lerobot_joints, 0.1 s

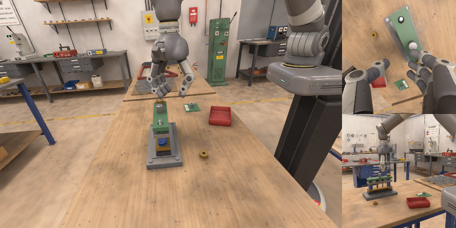R joints -33 38 -11 74 -16 81 20, 638 292 1071, 0 0 -100, 93 -36 0, 45, tips 0 -35 176, 30 33 178, 0 33 178, -30 33 178. Torso joints 784. Camera 591 803 1261, 10 -87 -48, -99 -8 -7
{"j1.pos": -33.5, "j2.pos": 37.6, "j3.pos": -10.7, "j4.pos": 74.1, "j5.pos": -16.0, "j6.pos": 81.3, "j7.pos": 20.2, "grip.pos": 30, "thumb_x.pos": 0.0, "thumb_y.pos": -35.0, "thumb_z.pos": 175.7, "index_x.pos": 30.3, "index_y.pos": 32.6, "index_z.pos": 177.8, "middle_x.pos": 0.0, "middle_y.pos": 33.3, "middle_z.pos": 178.2, "ring_x.pos": -30.3, "ring_y.pos": 32.6, "ring_z.pos": 177.8, "t1.pos": 783.7}

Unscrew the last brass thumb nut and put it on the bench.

{"j1.pos": -31.2, "j2.pos": 40.0, "j3.pos": -12.9, "j4.pos": 68.8, "j5.pos": -16.1, "j6.pos": 85.6, "j7.pos": 23.4, "grip.pos": 30, "thumb_x.pos": 0.0, "thumb_y.pos": -35.0, "thumb_z.pos": 175.7, "index_x.pos": 30.3, "index_y.pos": 32.4, "index_z.pos": 177.9, "middle_x.pos": 0.0, "middle_y.pos": 33.6, "middle_z.pos": 178.2, "ring_x.pos": -30.3, "ring_y.pos": 32.4, "ring_z.pos": 177.9, "t1.pos": 783.6}
